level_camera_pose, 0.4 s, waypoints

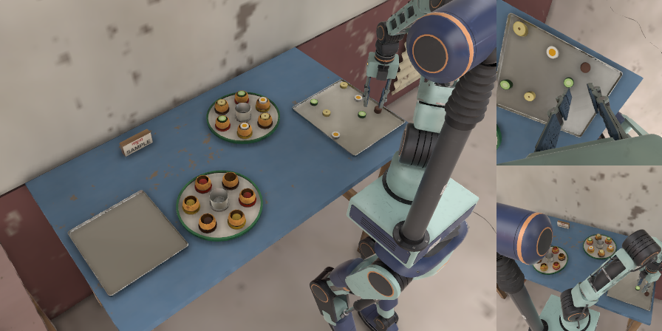R 429 1130 1307, 0 100 -1, 99 0 -17, 40. Base. Camera 1217, -1 75 67, 100 1 0
R607782577500600499599500483040 B500500500

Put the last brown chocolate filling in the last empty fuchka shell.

R616789585500600500599500483040
